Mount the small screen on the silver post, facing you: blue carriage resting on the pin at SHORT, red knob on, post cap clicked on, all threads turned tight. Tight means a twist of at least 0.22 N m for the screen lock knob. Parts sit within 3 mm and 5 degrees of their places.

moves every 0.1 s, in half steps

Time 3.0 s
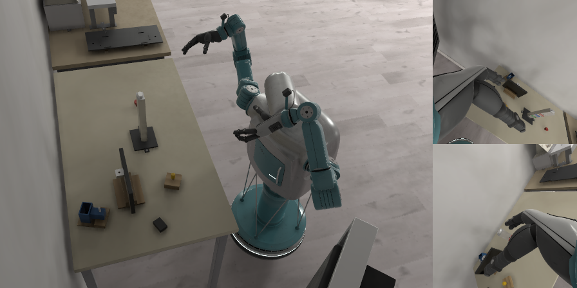C550 R498778609454523414424539551096t515488623i521606624m504606625e558823661 L546758490439543566554462575096t515512623i521394624m504394625e612778430

hold
E507500
E526500
E553499
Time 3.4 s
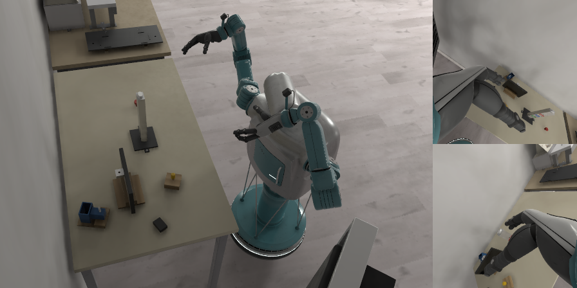C550 R498778609454523414424539551096t515488623i521606624m504606625e558823661 L546758490439543566554462575096t515512623i521394624m504394625e612778430

E584499
E611499
E634499
E650498
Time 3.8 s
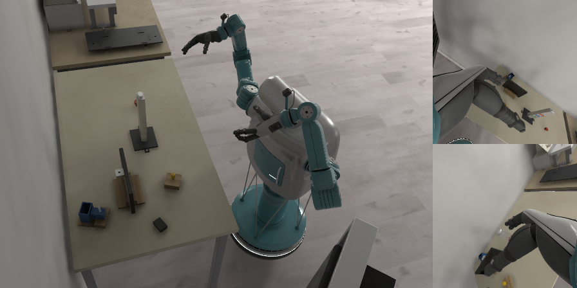C550 R498778609454523414424539551096t515488623i521606624m504606625e558823661 L546758490439543566554462575096t515512623i521394624m504394625e612778430

E659498
E659498
E651498
E636498
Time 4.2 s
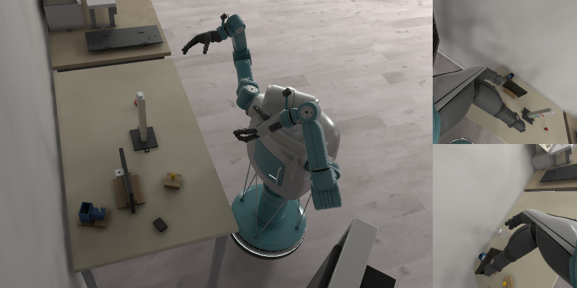C550 R498778609454523414424539551096t515488623i521606624m504606625e558823661 L546758490439543566554462575096t515512623i521394624m504394625e612777430

E614499
E586499
E553500
hold
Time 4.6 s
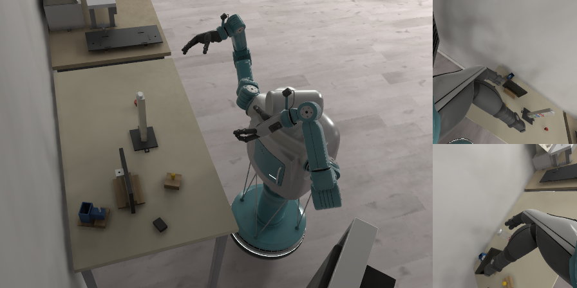C550 R498778609454523414424539551096t515488623i521606624m504606625e558823661 L546758490439543566554462575096t515512623i521394624m504394625e612778430

hold
hold
hold
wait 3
E491499
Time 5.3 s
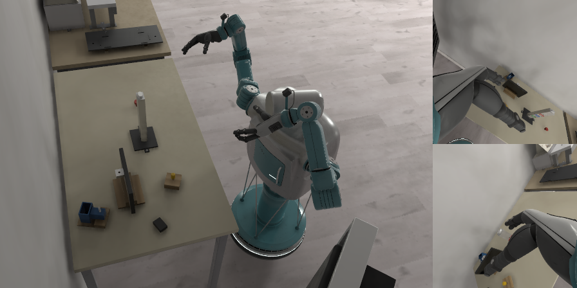C550 R498778609454523414424539551096t515488623i521606624m504606625e558823661 L546758490439543566554462575096t515512623i521394624m504394625e612778430

E469496
E439493
E408490
E381488
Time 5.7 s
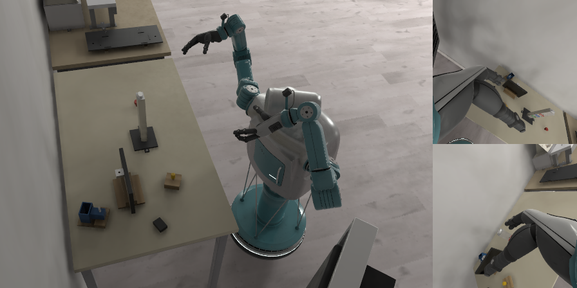C550 R498778609454523414424539551096t515488623i521606624m504606625e558823661 L546758490439543566554462575096t515512623i521394624m504394625e612778430

E361486
E351485
E351484
E361485
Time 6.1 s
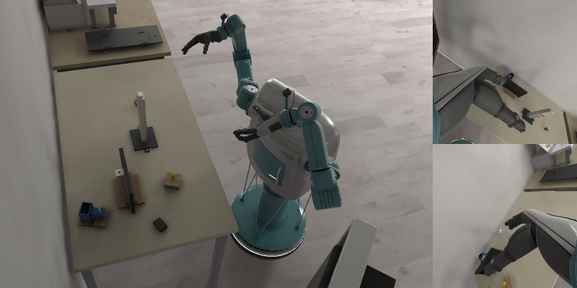C550 R498778609454523414424539551096t515488623i521606624m504606625e558823661 L546758490439543566554462575096t515512623i521394624m504394625e612778430

E381488
E409491
E443494
hold
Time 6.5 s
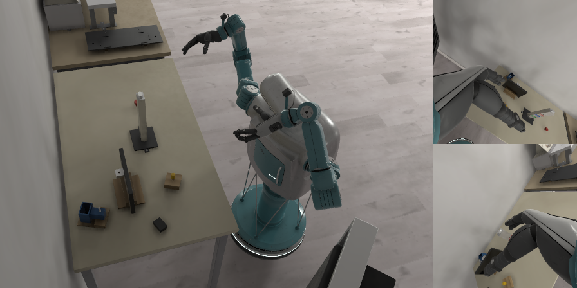C550 R498778609454523414424539551096t515488623i521606624m504606625e558823661 L546758490439543566554462575096t515512623i521394624m504394625e612778430

hold
hold
hold
hold
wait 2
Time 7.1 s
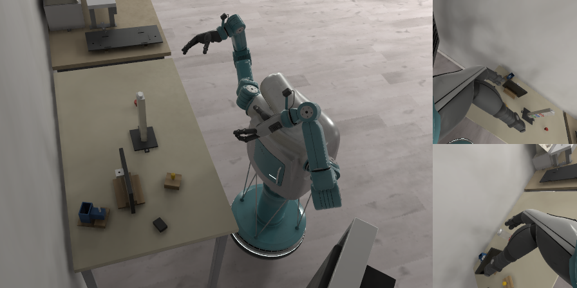C550 R498778609454523414424539551096t515488623i521606624m504606625e558823661 L546758490439543566554462575096t515512623i521394624m504394625e612778430

B499505496
B498517487
B497532477
B496545468
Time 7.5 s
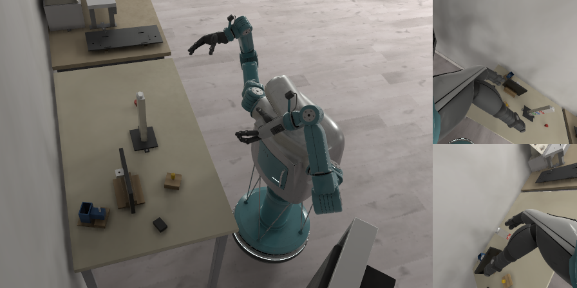C550 R507778608450523417426539555096t515488623i521606624m504606625e567823658 L550758487442543569558462572096t515512623i521394624m504394625e613777425

B495553462
B495555459
B496553461
B496546466
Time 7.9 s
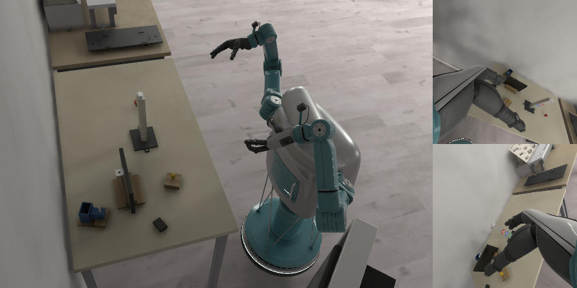C550 R530777603440523423434539564096t515488623i521606624m504606625e596823645 L558758477451543576566462564096t515512623i521394624m504394625e612777409

B497536473
B498522483
B499508493
hold
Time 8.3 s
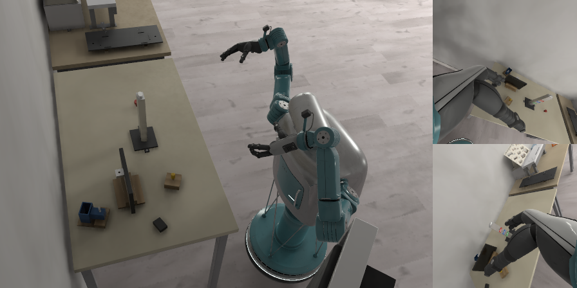C550 R538778600437523426437539567096t515488623i521606624m504606625e608823638 L560758473455543578569462561096t515512623i521394624m504394625e612778401

hold
hold
hold
hold
hold
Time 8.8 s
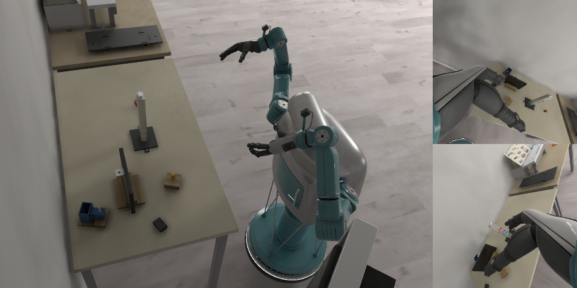C550 R538778601437523426436539567096t515488623i521606624m504606625e608823639 L560758474455543578569462561096t515512623i521394624m504394625e611778401

hold
R494498499502498500500
R486494500506496503500
R478492498510494504500e475494504
R470488497513492504500e459492505
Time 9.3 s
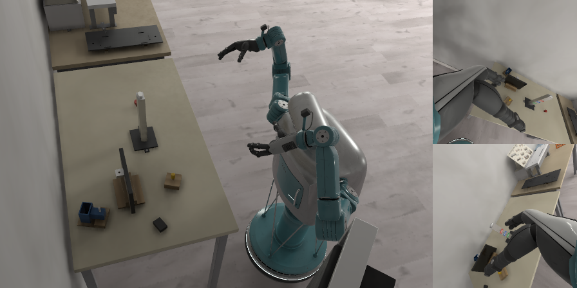C550 R535777601438525425434535566096t515488623i521606624m504606625e605822639 L560758474455543578569462561096t515512623i521394624m504394625e611778401

R460486495515490507500e449488504
R451484492519488507500e441486502
R443482488521488508500e431486501
R434482483525486508500e422480495
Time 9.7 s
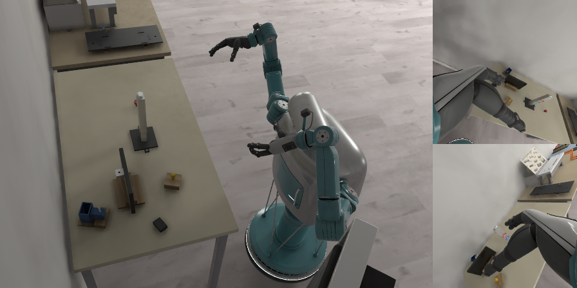C550 R525773599444533424427523564096t515488623i521606624m504606625e592819640 L560758474455543578569462561096t515512623i521394624m504394625e611777401

R425484475527484511500e418484490
R418488468531482511500e412486483
R411490461533482510500e403482474
R407494452533482508500
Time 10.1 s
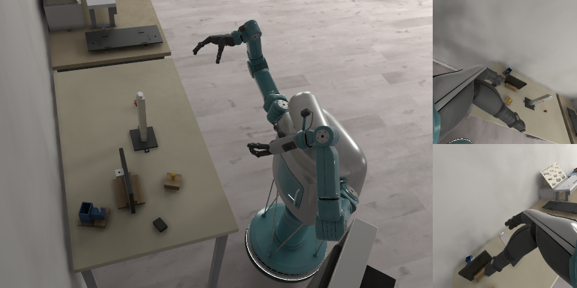C550 R508771593451547426418504557096t515488623i521606624m504606625e572815636 L560758474455543578569462561096t515512623i521394624m504394625e611778401

R403498439535480508500
R402504429537480508500
R402512419539480509500
R404518409539478507500
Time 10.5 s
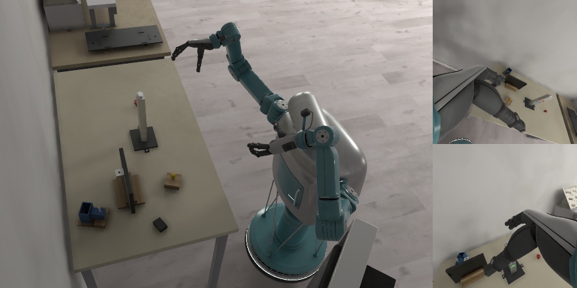C550 R487773578460564435410485541096t515488623i521606624m504606625e550812624 L560758474455543578569462561096t515512623i521394624m504394625e611777401

R409526400542478505500e413492416
R419532391542478505500e418496407
R428536384542478505500e427500401
R439540382544476505500e440502401
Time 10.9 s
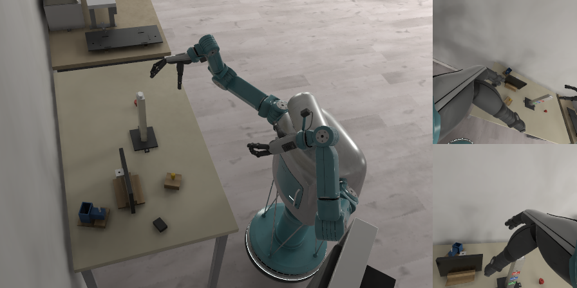C550 R469780555468581452405473518096t515488623i521606624m504606625e532810604 L560758474455543578569462561096t515512623i521394624m504394625e611777401

R451544382544476505500e450504400
R459548382542478505500e460508402
R471546384540478505500e468506401
R484544392538478504500e477508407
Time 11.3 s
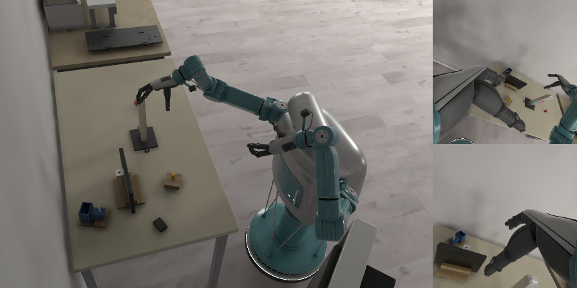C550 R460790531472592474405469492096t515488623i521606624m504606625e523811582 L560758474455543578569462561096t515512623i521394624m504394625e611778401

R491544399536480504500e485512410
R496540406534482506500e491510419
R502536417530482505500e496512428
R506530428526484504500e499510435
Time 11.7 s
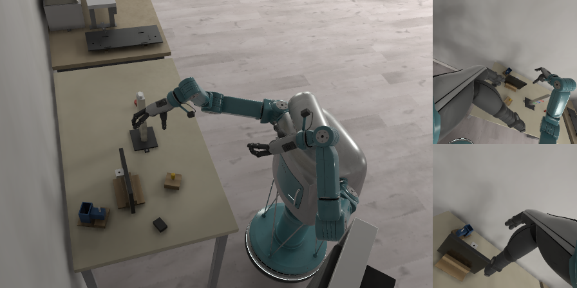C550 R459799511471596494409471470096t515488623i521606624m504606625e520813564 L560758474455543578569462561096t515512623i521394624m504394625e611777401

R508526441522486502500e501506443
R508520453518490503500e503504458
R506516465514492502500e503504470
R506510477510494502500e503502480
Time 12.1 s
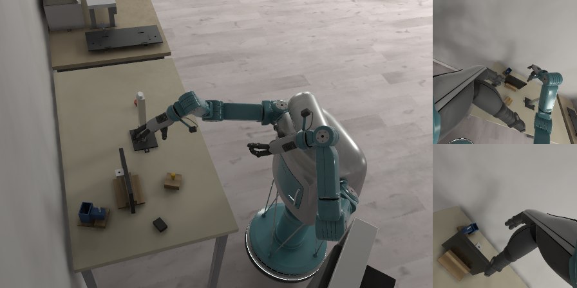C550 R460804501470595506412475459096t515488623i521606624m504606625e521814554 L560758474455543578569462561096t515512623i521394624m504394625e611778401

R502504488
hold
hold
hold
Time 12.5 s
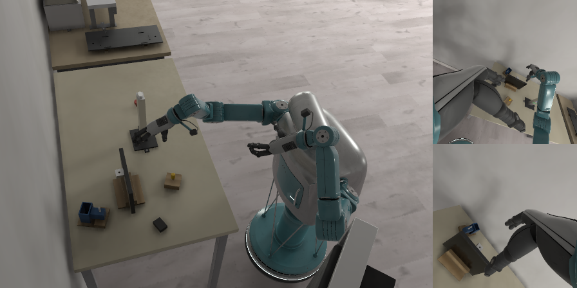C550 R461805499469595507413475457096t515488623i521606624m504606625e521814553 L560758474455543578569462561096t515512623i521394624m504394625e612777401

hold
R510518504504498501500t500502501i500498501m500498500
R521540508510494502500t500507501i500493501m500492500
R531562509516490503500t500511501i500489501m500488500
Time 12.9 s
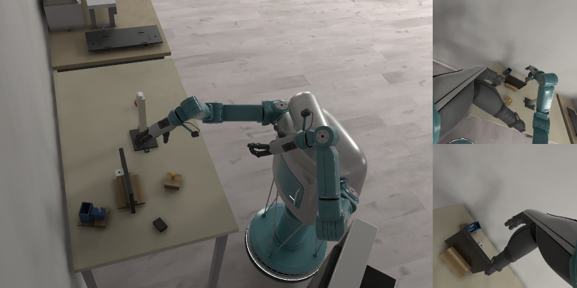C550 R463809500469594510414476455096t515491624i521602625m504604625e520818555 L560758474455543578569462561096t515512623i521394624m504394625e612777401

R537576510518488503500t500512500i500487500m500488500
R543588511520488501500t500512500i500489500m500488500
R546592514522488502500t500512500i500489500m500488500
R546592514524486502500t500514500i500488500m500488500
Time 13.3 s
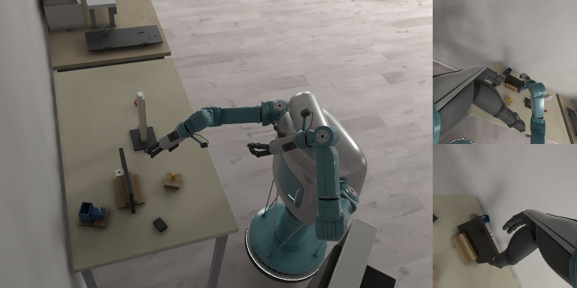C550 R472827503465591521419481444066t515506624i521587626m504588625e521831563 L560758474455543578569462561096t515512623i521394624m504394625e612777401

R546594514524486502500t500513500i500488500m500488500
R546594514522486502500t500501500i500497500m500496500
R546594514522486502500t500507499i500495499m500497499
R546592514524486502500t500499500i500497500m500498500e514538535
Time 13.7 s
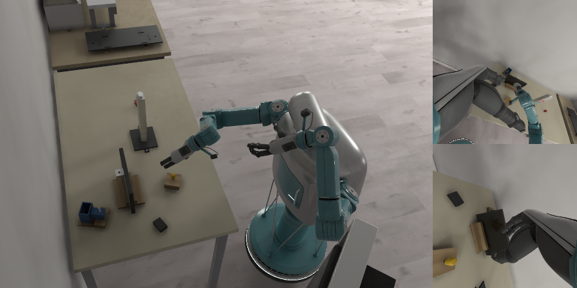C550 R482847507460586532426490433048t515515624i521578625m504578625e524843570 L560758474455543578569462561096t515512623i521394624m504394625e612777401

R544592514522488502500t500503500i500496500m500495500e515534533
R534586514518490501500t500503500m500499500
R522576516514492502500t501518497i500490498m500495499
R506558515508496501500t500502500i500499500m500498500
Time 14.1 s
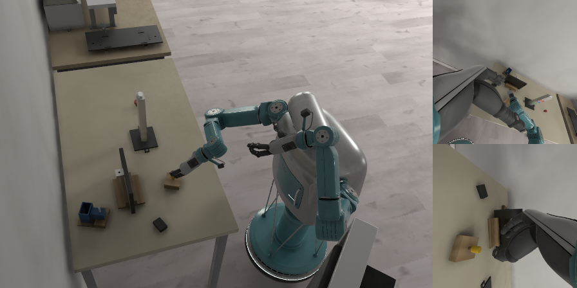C550 R489865510455580540432498427036t515522624i521572625m504575625e527850577 L560758474455543578569462561096t515512623i521394624m504394625e611777401

R496538512t500507499i500495499m500496499
R493518507t499493502i500505501m500501501
Rt500495501
R500500500500498500500i500504501
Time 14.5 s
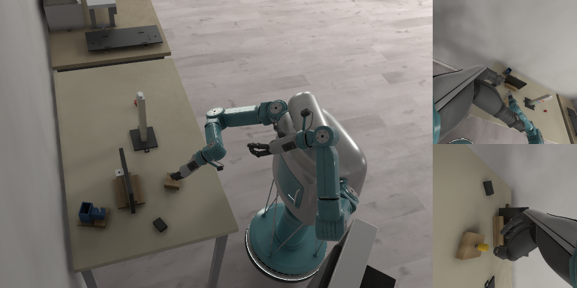C550 R488870512455579541432499426035t515522624i521572625m504573625e529852579 L560758474455543578569462561096t515512623i521394624m504394625e611777401

Rt500498500
hold
hold
R493520507
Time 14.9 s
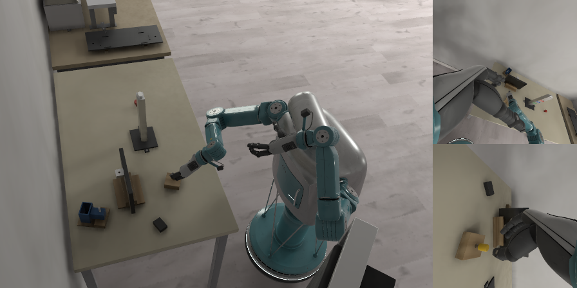C550 R488870512454579540433499426038t515521624i521574626m504574626e529852580 L560758474455543578569462561096t515512623i521394624m504394625e611777401

R483542515502502498500
R476560522
R473564526t500503500i500497500m500497500
R478554523t500505500i500494500m500494500
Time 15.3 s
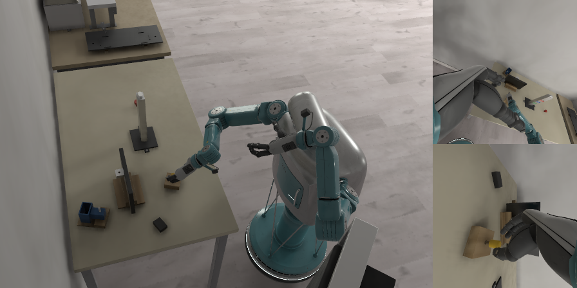C550 R483883517456579542432501427035t515522624i521572626m504572626e532855585 L560758474455543578569462561096t515512623i521394624m504394625e611777401

R485538516t500505500i500494500
R493520507t500505500i500494500m500494500
Rt500504500i500494500m500494500
Rt500504500i500494500m500494500
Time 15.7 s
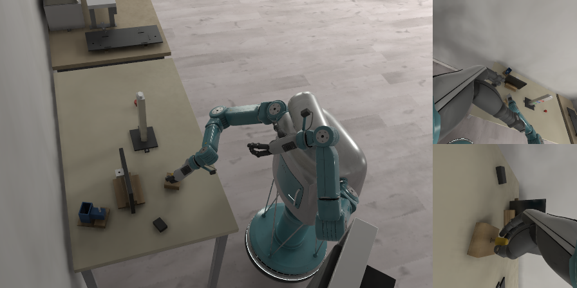C550 R482887518455579542432501426021t515528624i521564626m504564626e533857587 L560758474455543578569462561096t515512623i521394624m504394625e611777401

Rt500504500i500494500m500494500
Rt500504500i500494500m500494500
Rt500502500i500498500m500494500
Rt500500499m500494499
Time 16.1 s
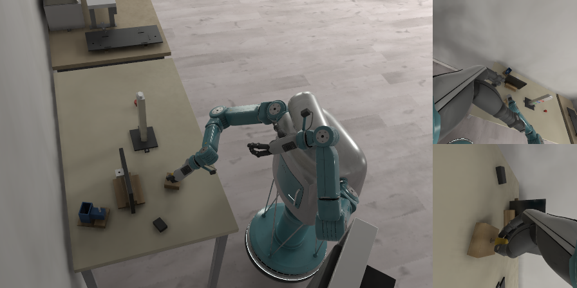C550 R482887518455579542432501426015t515529625i521560626m504558626e533857587 L560758474455543578569462561096t515512623i521394624m504394625e611777401

Rt500506498i500495498m500499498
Rt501512497i500492497m500499498
R500498500
R500484500m500498499
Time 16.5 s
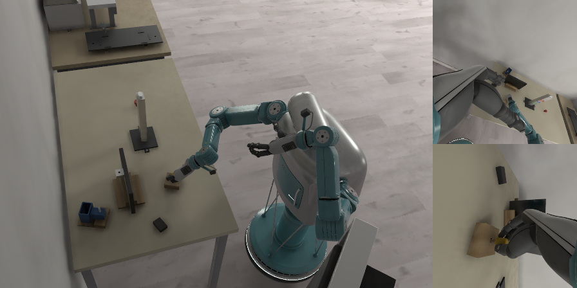C550 R482886518456579542432501426013t515530624i522559625m504559625e533857587 L560758474455543578569462561096t515512623i521394624m504394625e611777401

R500468500i499493498m500497499
R500456500e486478498
R500452500t501511497
R500458500i499492497
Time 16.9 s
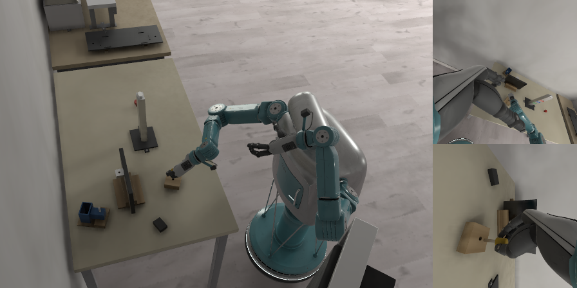C550 R482877518455579542432501426013t515530624i521559626m504559625e531853586 L560758474455543578569462561096t515512623i521394624m504394625e611778401

R500470500
R500484498m500496499
Rt501512497
R500500500
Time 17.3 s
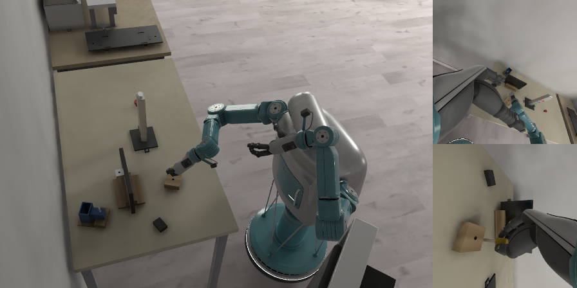C550 R482874518456579542432501426013t515530624i521559625m504558626e530851586 L560758474455543578569462561096t515512623i521394624m504394625e611778401

Ri500491497
hold
Rt501513496
R500500502i499491497m501496498
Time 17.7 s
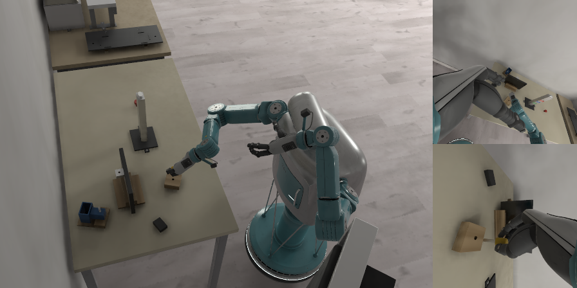C550 R482874518456579542432501426013t515531624i522559625m504558626e530851586 L560758474455543578569462561096t515512623i521394624m504394625e611778401

R497500508494504501500
R495498517488510502500t501513496i499490497
R493498529481516503500
R492500537477520504500
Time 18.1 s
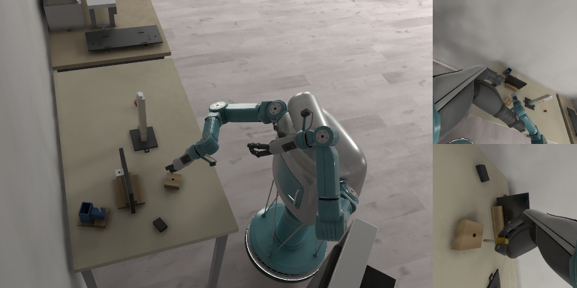C550 R481874523458583537426492433013t515531624i522559626m504558625e532852590 L560758474455543578569462561096t515512623i521394624m504394625e611778401

R489500539473524506500
R489498541472524508500
R489498543472524508500
R491498543473524506500
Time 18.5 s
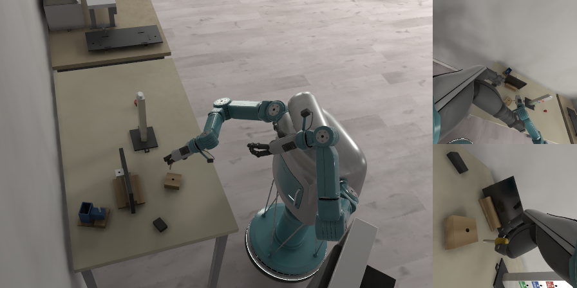C550 R478874531459587526416476451013t515531624i522559626m504558625e537853599 L560758474455543578569462561096t515512623i521394624m504394625e611778401

R491498543471524505500
R491500543470526507500
R489500543472526508500e522492536
R489498543473524506500
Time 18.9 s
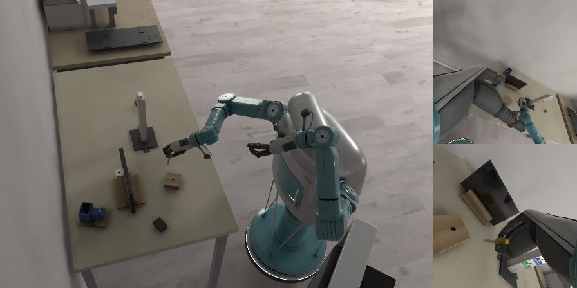C550 R476874540459590515411463474013t515531624i522559626m504558625e542853607 L560758474455543578569462561096t515512623i521394624m504394625e611778401

R491498543473524506500
R491500543473524506500
R491500541470524507500
R491500541470524507500
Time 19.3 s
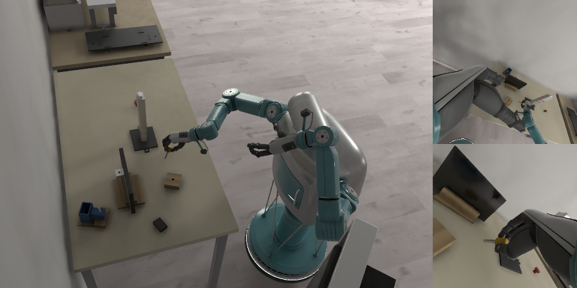C550 R474874549456590503410456499013t515531624i522559626m504558625e548851614 L560758474455543578569462561096t515512623i521394624m504394625e611778401

R491500543473524506500
R491500543473526506500
R491500541473526506500
R491500543472524508500
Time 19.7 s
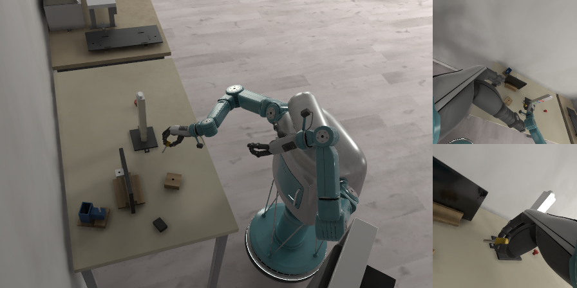C550 R472873558452587493414455525013t515530624i522559626m504558625e552849619 L560758474455543578569462561096t515512623i521394624m504394625e611778401

R491500543472524508500
R491502541471524505500
R491500541471524505500e515486517
R493500543473526506500t502514496e513484516
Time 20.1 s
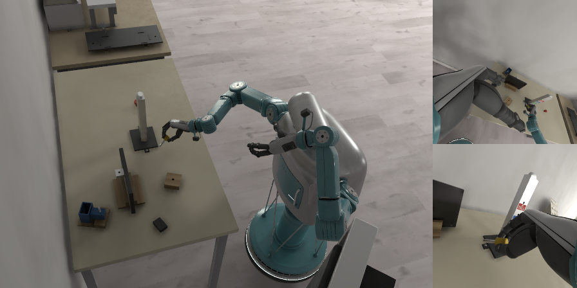C550 R470873567445582483423459549013t515531624i522559626m504558625e556847623 L560758474455543578569462561096t515512623i521394624m504394625e611777401

R493500543472526508500
R491502541472524508500
R491502541473524506500
R491502541471524505500
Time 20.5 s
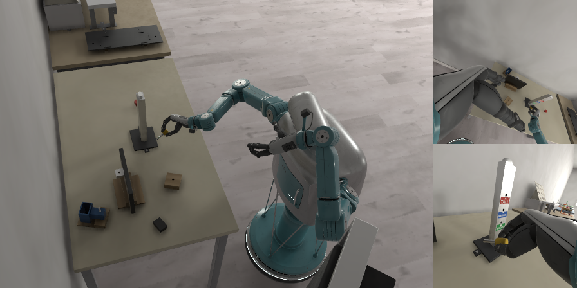C550 R468873575438575477436468570013t515531624i522559626m504558625e559845626 L560758474455543578569462561096t515512623i521394624m504394625e611777401

R491502541471526505500
R493502541473526506500
R493502541473524506500
R491500539472524508500e512508504
